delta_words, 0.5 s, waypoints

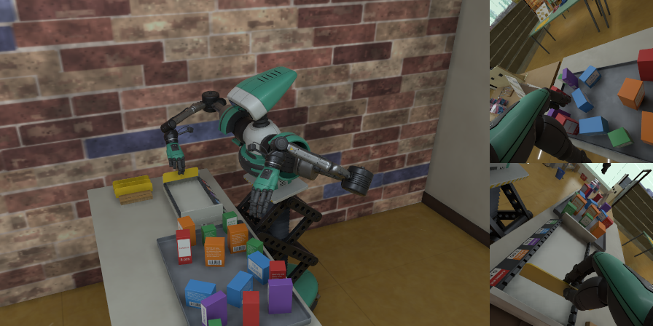R -311 977 1893, 2 100 -5, 38 -5 -92, 0, tips 14 40 124, 24 53 126, 6 55 126, -10 43 56, -22 42 51. L 53 828 1345, 1 100 -1, 51 0 86, 96, tips 15 12 123, 21 -106 124, 4 -106 125, -13 -107 122, -28 -104 102. Base. Camera 1914, 0 44 90, 100 0 0

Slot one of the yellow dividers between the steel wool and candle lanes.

R right 15 down 9 near 5 tipaway 0 open 1t500508498i499496499m499496498r500500500l501499501 L right 0 B500500500
